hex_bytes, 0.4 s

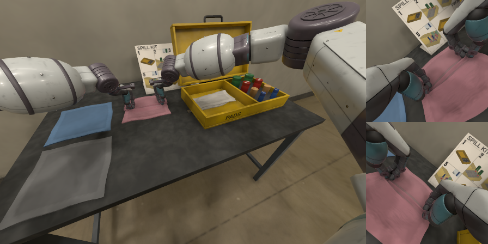R -130 413 645, 0 100 0, -54 0 84, 0, tips 23 48 152, 29 68 153, 7 62 154. L -298 413 582, 0 100 1, 14 1 -99, 0, tips 23 -60 148, 32 -70 154, 6 -63 151. Base. Head -22 42. Camera 434, 0 67 74, 100 0 0

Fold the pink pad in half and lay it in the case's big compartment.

800800800800800800FFF8008008008008008008008008008087FF78E7D68187DFFFF7D399F8958026E58567FB72A82E800800800800800
